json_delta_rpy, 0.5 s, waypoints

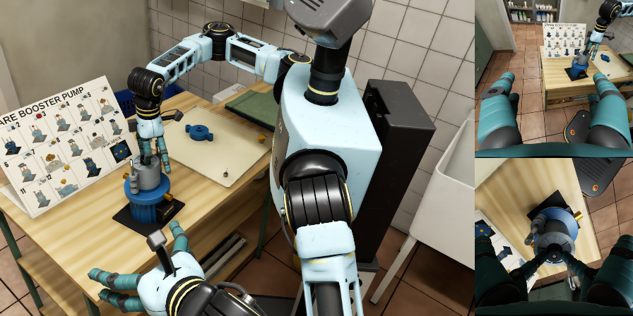R 441 -141 1000, 1 0 -100, -47 88 -1, 112, tips 18 -92 116, 19 93 115, -19 18 131, -19 -17 130. L 339 335 1182, 59 -68 -43, -73 -68 8, 112, tips 19 66 131, 19 -66 131, -19 -66 131, -19 66 131. Base. Camera 220 686 1670, -1 -78 -62, -100 -4 8

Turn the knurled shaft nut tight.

{"right": {"position": {"x": -3.0, "y": 11.1, "z": 0.5}, "rotation": {"roll": -0.1, "pitch": 0.1, "yaw": -36.7}, "thumb": {"thumb_x": -0.1, "thumb_y": -0.2, "thumb_z": -0.1}, "index": {"index_x": 0.0, "index_y": 0.2, "index_z": -0.2}, "middle": {"middle_x": 0.0, "middle_y": -14.7, "middle_z": -5.6}, "ring": {"ring_x": 0.0, "ring_y": 15.1, "ring_z": -6.0}}, "left": {"position": {"x": -0.1, "y": -0.1, "z": 0.0}, "rotation": {"roll": 0.1, "pitch": -0.1, "yaw": 0.0}}, "base": {"forward": 0.0, "left": 0.1, "turn_left": 0.0}}
